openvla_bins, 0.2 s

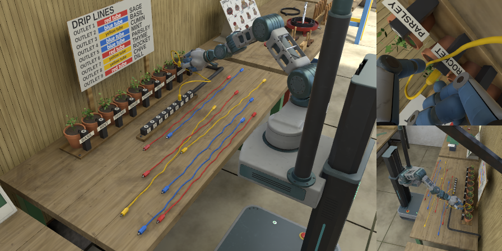R -28 -309 1810, -74 12 67, -53 50 -68, 25, tips 0 -43 158, -17 0 123, 0 1 149, 22 0 94. Base. Camera 916, -1 -82 -58

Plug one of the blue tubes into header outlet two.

140 135 109 128 128 128 38 128 129 128 128 128 128 128 128 128 128 128 128 128 128 128
